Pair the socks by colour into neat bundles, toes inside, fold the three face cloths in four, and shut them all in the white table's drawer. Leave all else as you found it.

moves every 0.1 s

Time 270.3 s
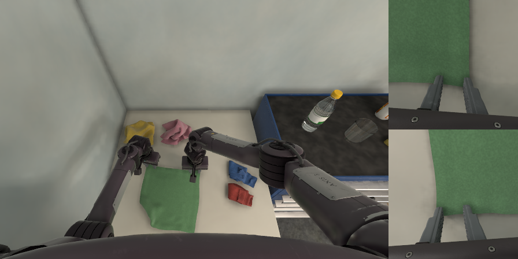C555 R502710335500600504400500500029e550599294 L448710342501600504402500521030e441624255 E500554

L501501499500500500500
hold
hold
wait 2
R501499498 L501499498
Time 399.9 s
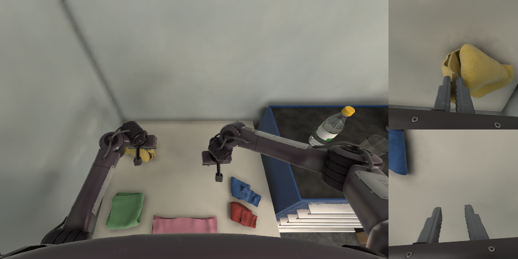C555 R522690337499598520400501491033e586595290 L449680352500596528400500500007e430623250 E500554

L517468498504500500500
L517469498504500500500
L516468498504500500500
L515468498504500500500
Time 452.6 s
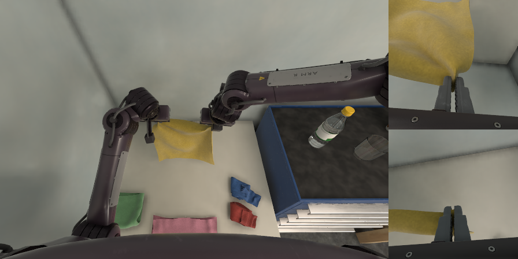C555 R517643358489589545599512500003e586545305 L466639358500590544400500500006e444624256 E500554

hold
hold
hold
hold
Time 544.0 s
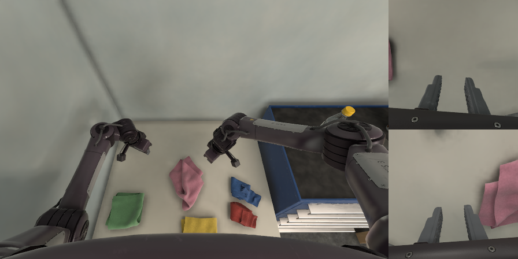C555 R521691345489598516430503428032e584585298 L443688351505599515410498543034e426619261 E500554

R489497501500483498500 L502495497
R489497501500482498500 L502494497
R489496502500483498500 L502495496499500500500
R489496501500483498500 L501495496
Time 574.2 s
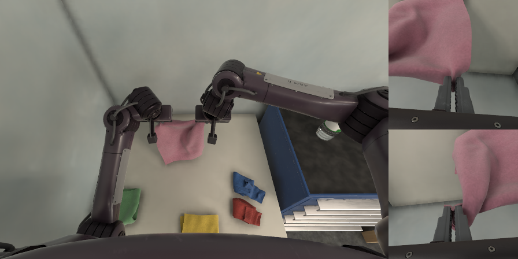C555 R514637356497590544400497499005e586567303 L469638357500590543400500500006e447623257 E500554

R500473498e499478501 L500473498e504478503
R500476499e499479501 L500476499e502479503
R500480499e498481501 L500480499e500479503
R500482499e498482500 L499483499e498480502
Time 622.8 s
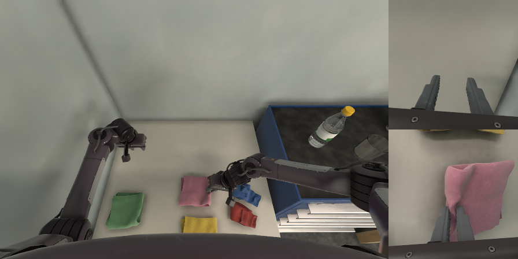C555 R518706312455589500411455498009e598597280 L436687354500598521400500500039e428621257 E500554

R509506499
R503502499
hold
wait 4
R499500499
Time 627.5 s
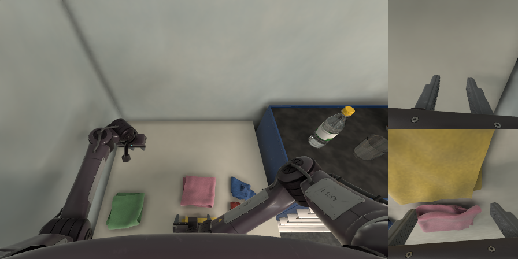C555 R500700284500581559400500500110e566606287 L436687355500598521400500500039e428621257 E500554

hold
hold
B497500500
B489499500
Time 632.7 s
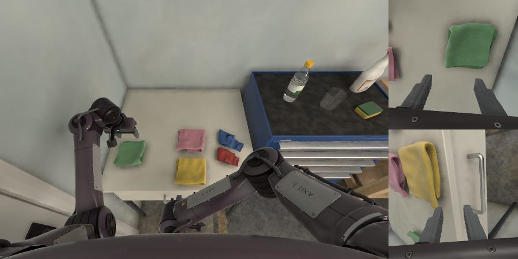C555 R485697299500574567499567426030e544601290 L431663356500598521400500500063e441622262 E500554

L500497499500500500503
hold
hold
hold
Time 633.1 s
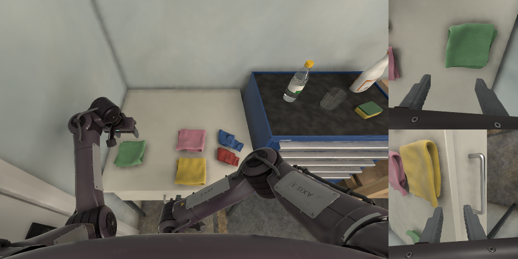C555 R485697299500574567500567426030e543601290 L431663356500598521400500500066e442621262 E500554

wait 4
R502499499 L502498499
L503498499
hold
hold
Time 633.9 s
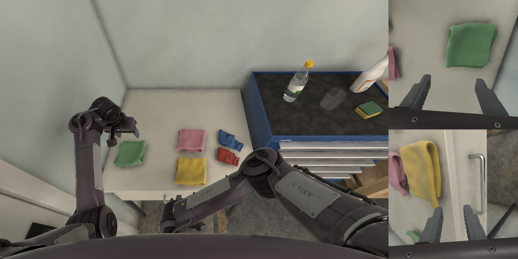C555 R486697299500574567500567426030e543601290 L431663357500598521400500500066e442621262 E500554

hold
R501501499 L500501499
R501506499e498505501 L501506499e497505503
R501513499e499513502 L501513499e499514503
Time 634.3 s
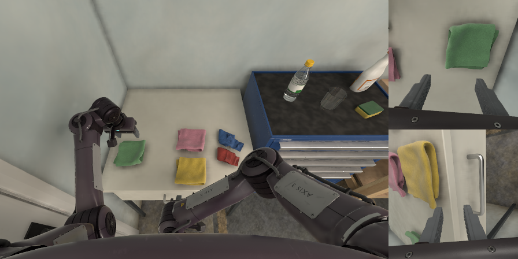C555 R486698299500574567500567426030e543600291 L431663357500598521400500500066e441620263 E500554

R501520500e499519501 L501519499e499520502
R501525500e498520500 L501523499e495520501
R501524499e497519500 L501524499e494519501
R500520498e499519501 L501520498e497519501
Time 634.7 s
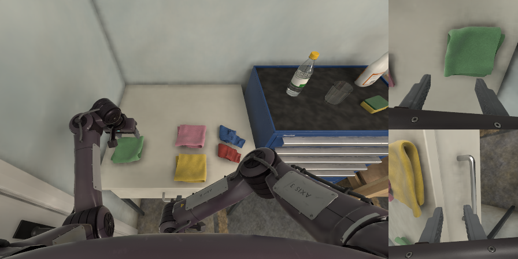C555 R486699299500574567500567426030e542600290 L431665357500598521400500500066e440620262 E500554

R500519499e499519501 L501519498e498519501
R501520499e500519501 L501519499e498519502
R501518499e500519501 L501518499e499519502
R501518499e500519501 L501517499e500519502
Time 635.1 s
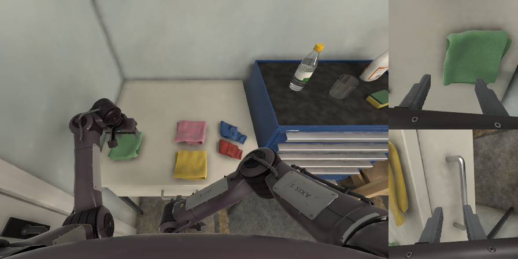C555 R486699299500574567500567426030e542600290 L431665357500598521400500500066e440620262 E500554

R500519499e500519501 L501518499e499519502
R500520499e500519501 L501519499e498519502
R501516499e501519502 L501516499e500519503
R501510499e503516503 L501509499e504516504
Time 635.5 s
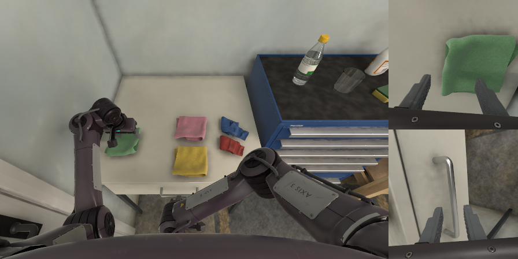C555 R486698299500574567500567426030e542600290 L431664357500598521400500500066e441620262 E500554

L501502499e503508503
hold
hold
hold
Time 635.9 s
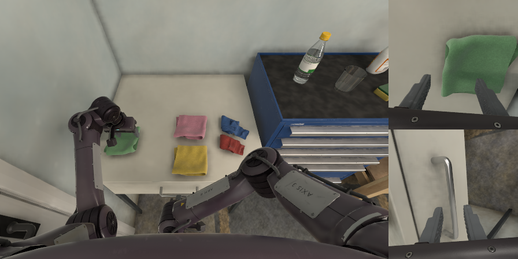C555 R485697299500574567500567426030e543601291 L431663357500598521400500500066e442621263 E500554

L500500499
R501501501
R501505504
R501508507
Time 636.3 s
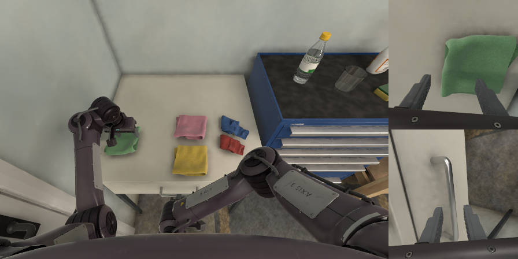C555 R486699301500574567500567426030e542601291 L431663357500598521400500500066e442621263 E500554

R500509507
R500508508500500500497
R501509508e500499501
R501509508e501500500
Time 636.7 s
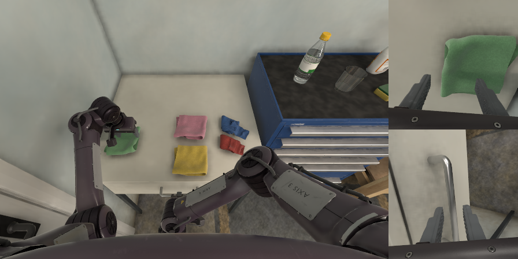C555 R486703304500574567500567426027e541600291 L431663357500598521400500500066e442621263 E500554

R501509507
R500508507e499500500
R500509507e500501499
R501508506e500501499 L501499499
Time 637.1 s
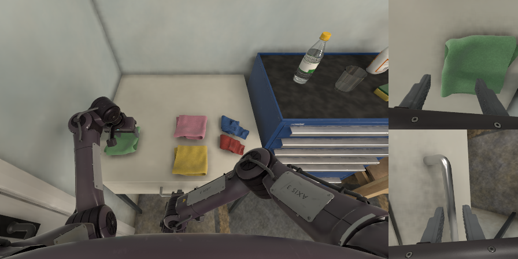C555 R485707308501574567500567426027e540601290 L431663357500598521400500500066e442621263 E500554

R501504503
hold
hold
R500499500500500501482
hold
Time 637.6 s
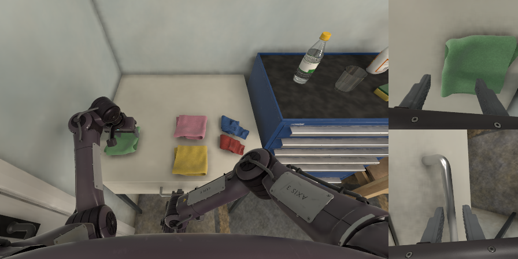C555 R485708309500574567500567426027e540601290 L431663357500598521400500500066e442621263 E500554

R501499499500500500500
hold
hold
R501501498500500500496
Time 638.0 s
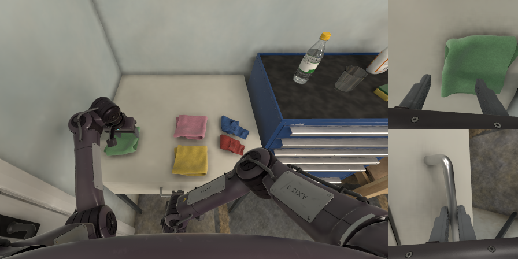C555 R485707309500574567500567426012e540601290 L431663357500598521400500500066e442621263 E500554

hold
hold
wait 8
R501501497
R501501495499500501500
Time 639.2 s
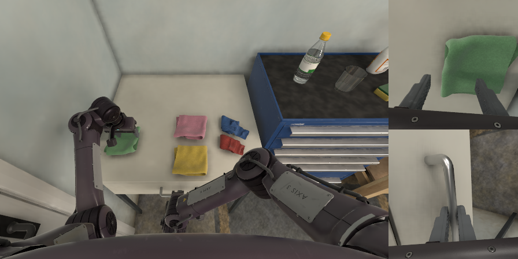C555 R485707309500574567501567426012e540601290 L431663357500598521400500500066e442621263 E500554

R501501493498501501500e506503499
R501501491498501501500e508505498
R501501491e506504498
R501501491498500501500
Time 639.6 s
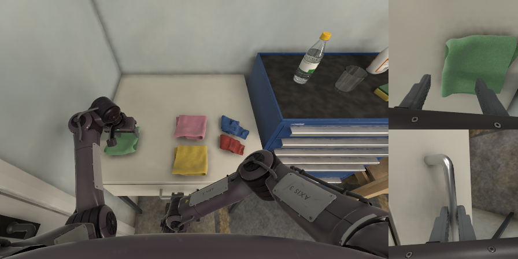C555 R485707306500575566501566425012e542602289 L431663357500598521400500500066e442621263 E500554

R501501491
R501501491498501501500
R501501492
hold
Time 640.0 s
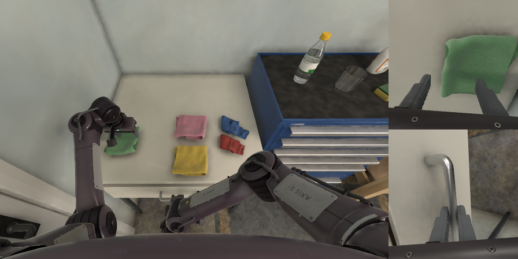C555 R485708304500576565501565424012e543603289 L431663357500598521400500500066e442621263 E500554

hold
hold
R501500486496500501500
R501500475493500501500
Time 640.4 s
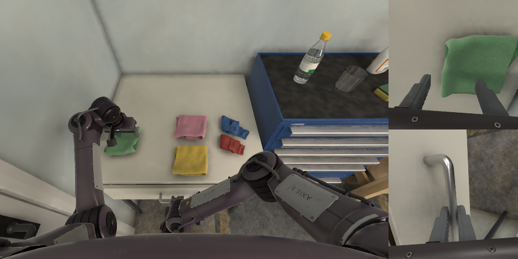C555 R486708301500578562501562422012e544603289 L431663356500598521400500500066e442621262 E500554

R501500470492501501500
R501500471492501501500
R501500471493500501500
R501500472494501501500
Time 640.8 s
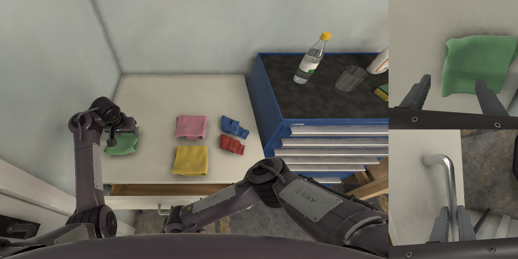C555 R486708289500584554501554416012e547606286 L431663356500598521400500500066e442621263 E500554

R501500472494501501500e503506494
R501500474495501501500
R501500473495500501500
R501500472495500501500
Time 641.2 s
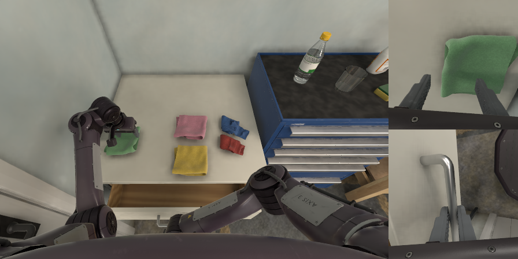C555 R486708278500588547501547412012e549609283 L431663357500598521400500500066e442621263 E500554

R500500473495501501500
R500500473495501501500
R500500473495501501500
R500500473495501501500
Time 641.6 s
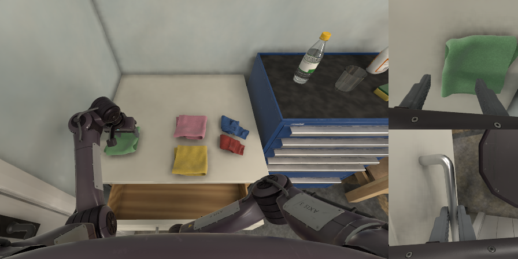C555 R486708267501591541501541409012e550613279 L431663357500598521400500500066e442621263 E500554

R500500472496501501500
R500500472496501501500
R500501473496501501500e498504493
R500501475496500501500
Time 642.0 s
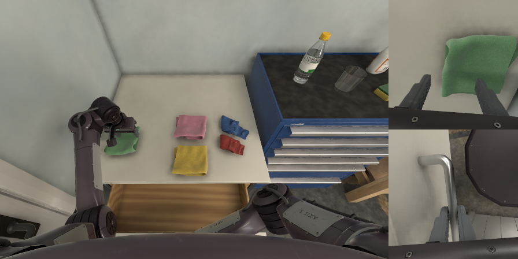C555 R486708256501593536501536407012e550616275 L431663357500598521400500500066e441621263 E500554

R500500483
hold
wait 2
R500500498
R500500496
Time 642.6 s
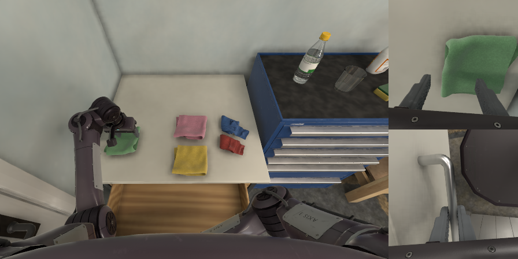C555 R486708253500594534501534406012e550616273 L431663357500598521400500500066e441621263 E500554

R500500494499501501500
R500500492
R500500492
R500500492499501501500
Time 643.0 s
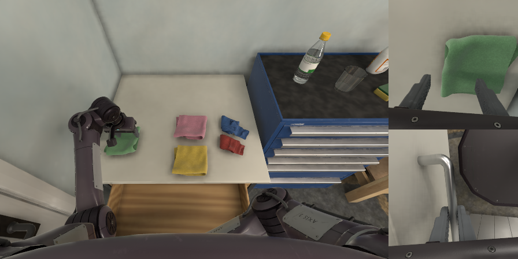C555 R486708251501594534501534406012e550617272 L431663357500598521400500500066e441621263 E500554

R500500492
R500500492
R500500492499501501500
R500500492
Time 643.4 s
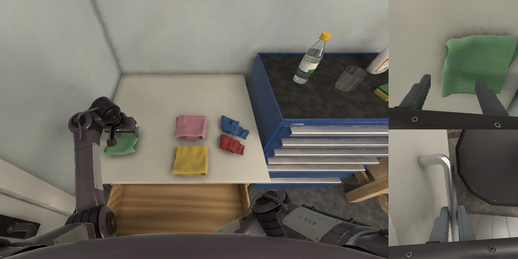C555 R486708248501594533501533406012e550618271 L431663357500598521400500500066e441621263 E500554

R499500492
R499500492499501501500
R499501492
R499501492
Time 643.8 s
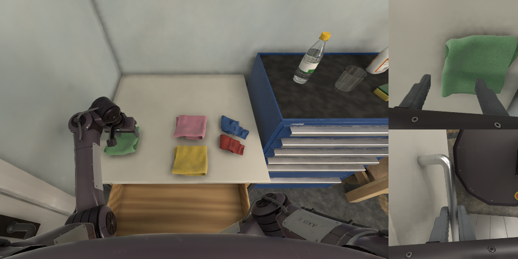C555 R486708245501595532501532405012e550618270 L431663357500598521400500500066e441621263 E500554

R499500493499501501500
R499500493
R499500493499501501500
R499500492
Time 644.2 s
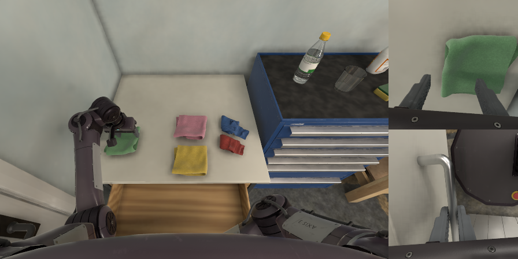C555 R486708243501595532501532405012e550619268 L431663357500598521400500500066e441621263 E500554

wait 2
R499500498
hold
R500500499500500500500
hold
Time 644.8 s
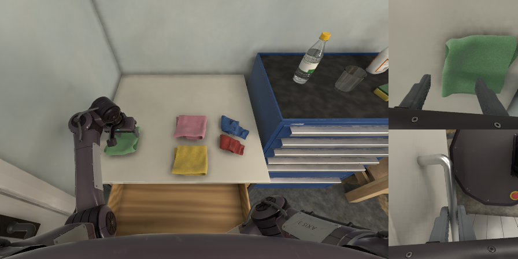C555 R486708242501595531502531405012e549619268 L431663357500598521400500500066e441621263 E500554

hold
hold
R501500499500500500500
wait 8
R501500499500500500510
R501500499500500500503
R501500499500500500509
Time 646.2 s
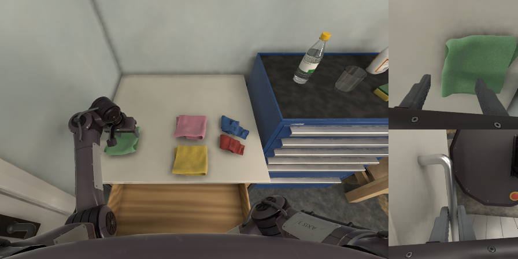C555 R486708242501595531502531405013e550619268 L431663357500598521400500500066e441621263 E500554

hold
hold
hold
R500499500500500500513
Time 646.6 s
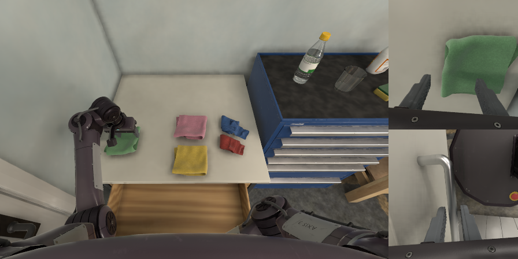C555 R486708242501595531502531405027e550619268 L431663357500598521400500500066e441621263 E500554

hold
hold
R501500499
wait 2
R500492495500501502500
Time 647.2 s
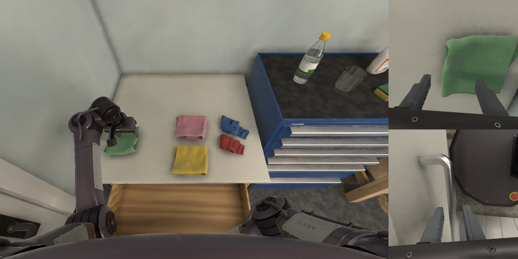C555 R486708242501595531502531405028e550619268 L431663357500598521400500500066e441621263 E500554

R499483491500502502500
R500479491
R501477495500502500503
R502473501500504501500
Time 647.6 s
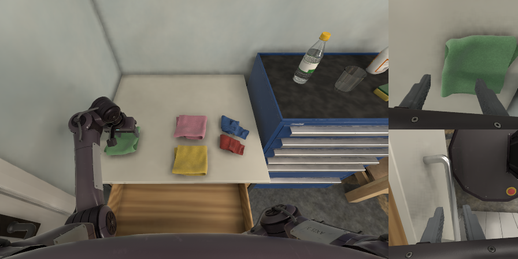C555 R486698239500595531498531405028e555621264 L431663357500598521400500500066e441621263 E500554

R503469506500506502504
R505467511500508503500
R506468514501508503503
R506472516501509503500
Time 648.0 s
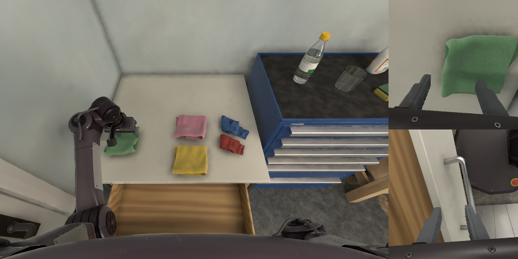C555 R487684245500595530486530406035e566623256 L431663357500598521400500500066e441621263 E500554

R506477517500511503506 L501499499500500500503
R507482521499513504500 L500499499
R507485525499516504505 L499499499499500500504
R507487530499517504500 L498499500
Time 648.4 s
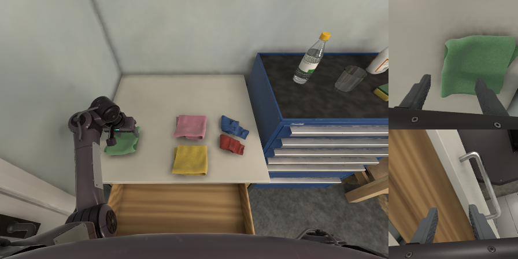C555 R490676255501596528464527411046e573624250 L431663357500598520400500500069e441621264 E500554

R508488533499517505506 L497499500499500501506
R508489537500517505500e508500488 L495499499
R507490539500517505506 L496499500499500500500
R507491540499516505500 L495499500
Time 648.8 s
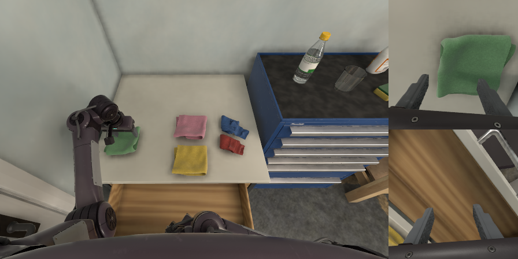C555 R493671272501596527440522423058e577624245 L428663357500598518400500500072e441620265 E500554

R507492542499516505506 L495499500499500500504
R506492542499517505500 L495499500
R505493542499517505505 L495499501
R505495540499517504500 L495499500499500500500
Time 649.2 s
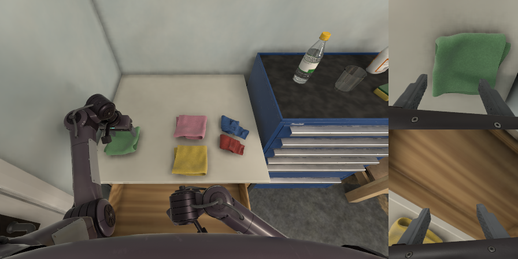C555 R495669291500597524421515440069e573625239 L426663358500598517400500500076e440620266 E500554

R504495539499517504505 L496499500499500500505
R504495539498517504500 L496500501
R503495540498517504506 L495501501499500500503
R503496540498517503500 L495501500
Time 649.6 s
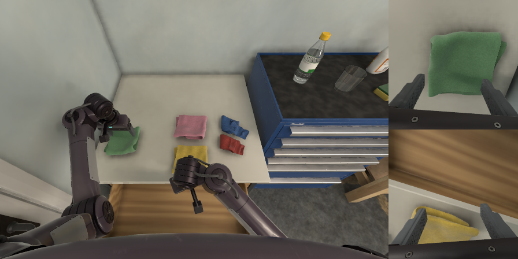C555 R497667309500598520408508463080e563626240 L424664359500599516400500500084e439619268 E500554

R503496541498517503505 L495501500499500500503
R502496541498517503500 L495502500
R502497541498517503505 L496502500499500501500
R502498541498517504500 L496502501
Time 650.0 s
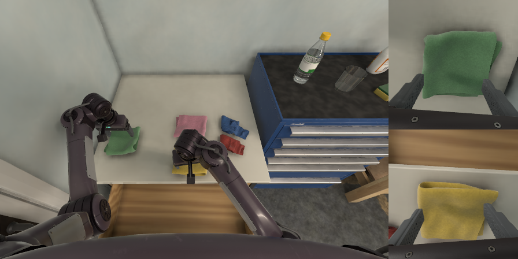C555 R497666328501599515401503488090e553625249 L422665359500599514400500500087e437618269 E500554

R502498539498516504500 L495502501499500500500
R501498523499510502500
R501498507 L500499499500500500503
hold
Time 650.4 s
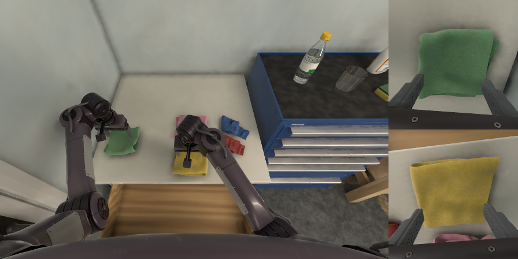C555 R498666336500599513400500500090e549623256 L420666359500599513400500500087e436618269 E500554

hold
hold
R500500499
hold
